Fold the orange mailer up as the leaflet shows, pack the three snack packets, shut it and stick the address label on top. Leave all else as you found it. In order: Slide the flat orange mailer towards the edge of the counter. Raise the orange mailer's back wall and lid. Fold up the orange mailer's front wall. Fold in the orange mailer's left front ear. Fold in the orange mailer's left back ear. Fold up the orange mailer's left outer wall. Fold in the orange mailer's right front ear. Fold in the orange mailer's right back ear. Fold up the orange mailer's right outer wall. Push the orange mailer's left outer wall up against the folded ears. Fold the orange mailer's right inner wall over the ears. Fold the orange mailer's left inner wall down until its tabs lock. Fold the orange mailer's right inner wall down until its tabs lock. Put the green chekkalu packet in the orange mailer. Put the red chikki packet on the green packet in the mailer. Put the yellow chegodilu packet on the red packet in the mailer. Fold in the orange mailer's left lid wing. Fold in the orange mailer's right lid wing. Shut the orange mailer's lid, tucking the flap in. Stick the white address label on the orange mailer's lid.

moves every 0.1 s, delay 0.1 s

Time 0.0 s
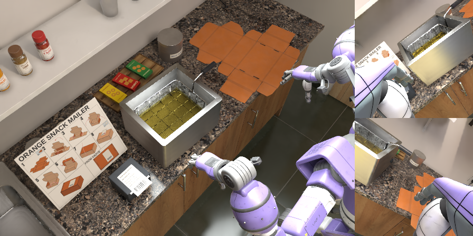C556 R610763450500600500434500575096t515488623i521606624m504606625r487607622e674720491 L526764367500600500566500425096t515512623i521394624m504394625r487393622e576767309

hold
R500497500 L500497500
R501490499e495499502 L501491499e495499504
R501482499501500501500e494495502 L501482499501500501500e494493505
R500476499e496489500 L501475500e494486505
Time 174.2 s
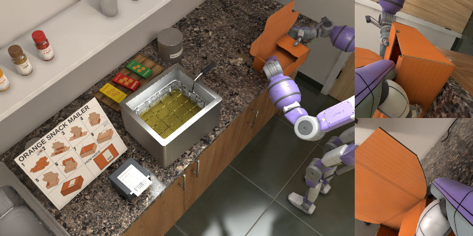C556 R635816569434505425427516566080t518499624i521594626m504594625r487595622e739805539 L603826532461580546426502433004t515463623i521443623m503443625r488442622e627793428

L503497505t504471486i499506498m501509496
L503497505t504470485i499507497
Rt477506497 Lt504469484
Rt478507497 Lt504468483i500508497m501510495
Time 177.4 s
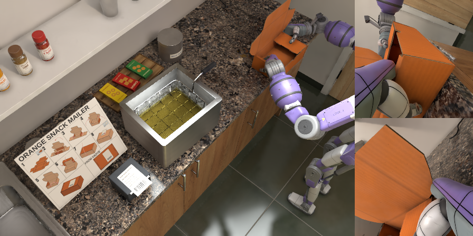C556 R631815572440505420421514560074t517503625i521591626m504592625r487592622e731801544 L603826534458580543430502428003t516461623i520443623m504442625r487442622e628793429

Rt498497499i500503499m500503500r500504500 L500506500t502477490i500504499m500510495r501505498
Ri500503500 L500510500t501482492i500501500m500509496
Rt498497500 L500512500t501485494i501500500m500508496r500503499
Rt498495500i500502500m500502500 L500512500t501487495i500499500m501507497
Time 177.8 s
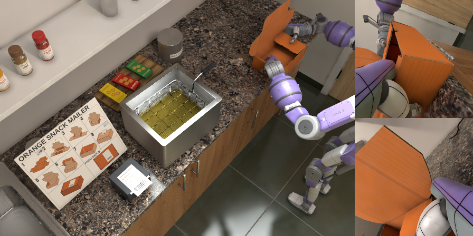C556 R631814572440505420421514560078t517502625i521595626m504595625r487596622e731801544 L603827534458580544430503428004t515461623i521442624m503442625r488442622e628794429

Rt497495500m500501500 L500514500t502489496i500499500m501506497
Rt497496499 L500515500t503490497i500499500m501506498
Rt496497499 L500516500t503490497i500501500m500505499r500502499
L500518500t503490497
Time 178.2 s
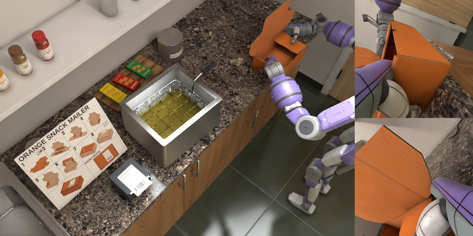C556 R631815572440505420421514560083t517498625i521596625m504596625r487596622e731801544 L603829534458580544431503428006t513463623i521441624m504443625r487442621e629794429

L500519499t503490497
Rt496498499 L499520499t503490497
Rt495498499 Lt504491497i500499500m501504498r501501500
hold
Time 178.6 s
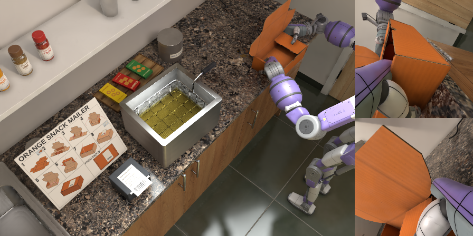C556 R631815572440505420421514560083t517497624i521596625m504596625r487596622e731801544 L603830534459581542431503427006t512463623i521442624m503443625r487442621e629794429

L499518499
Rt495499499 L499517499
L499512499
Rt495499500 L499507499
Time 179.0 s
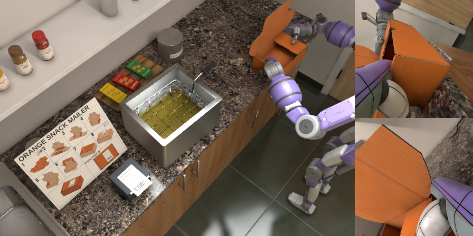C556 R631815572440505420421515560084t516497624i521596625m504596625r487596622e731801544 L604830534459581542431503427007t512463623i521441624m504443625r488442622e629794430

L499506499
Rt495500500 Lt504491498
Rt495502500
hold
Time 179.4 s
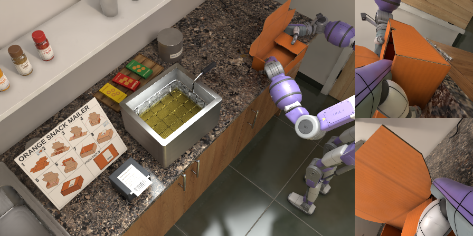C556 R631815572440505420421514560085t514495624i521596625m504596625r487596622e731801544 L603830534459581542431503428007t513463624i521441624m504443625r488442622e629794429

R499501502t496499500i500503500m500504500r500504500 Lt503491497
R499500505t496493498i500509499m500509500r500509500
R501499510t497491498i500509499m500510500 Lt502491497
R508498517500500498500t497492497m500506500r500506500
R518498523500501494500t498494498
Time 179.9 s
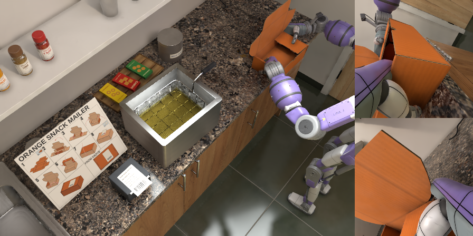C556 R632814575440505420421515560096t514488623i521606624m504605625r487604622e731799546 L603830534459581542431503428006t513463623i521441624m504443625r488442622e629794429

R530498530500503490500t498497498
R538498534499504487500t498499499
R541497536499504485500t498502500e532485523
R539496534501503486500t500512504i500497501m500497500r500498500
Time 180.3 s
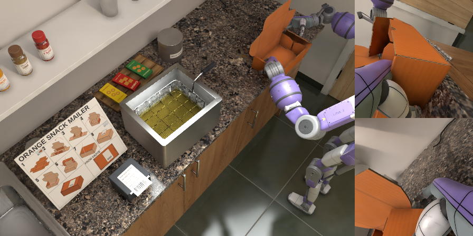C556 R643813586438513422426525563096t513484621i521605625m504606625r487606622e739797552 L603830534459581542431503428006t513463623i521441624m504442625r488442622e629794429

R530496524507500492500t502515504i500491501m500492500r500492500
R519496514514497499500i500489501m500488500r500489500
R511495507519495503500t502506500i500497499m500495500r500491499
R507494503521494505500i500498499m500495500r500496500
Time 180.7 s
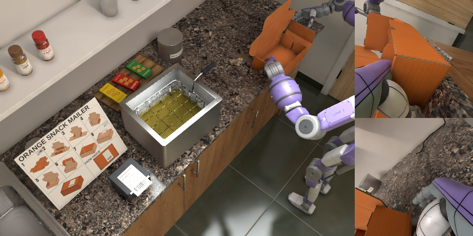C556 R657812597440531426430524567081t514499625i521594626m504596625r487597622e749791558 L603830534459581542431503428006t513463623i521441624m504442625r488442622e629794429

R507495501522494506500t501507501i500497501r500498500 Lm500505498
R507495501523493506500t500501500i500498500m500498500
R507495501523493506500t500499500
R506495501521494506500
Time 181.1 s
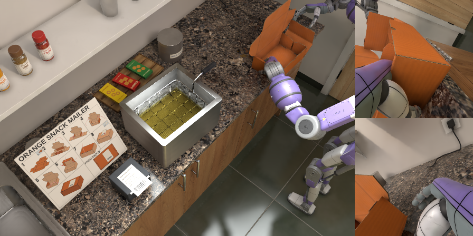C556 R660810598443548433423499564074t515503625i521592626m504594625r487594622e752792558 L603830534459581542431503428006t513463623i521441624m504442625r488442622e629794429

R507495500521494506500
R507495500521493506500 Lt502491497
R507497499521492506500
R507499499520491507500t500502500i500498500m500497500r500498500
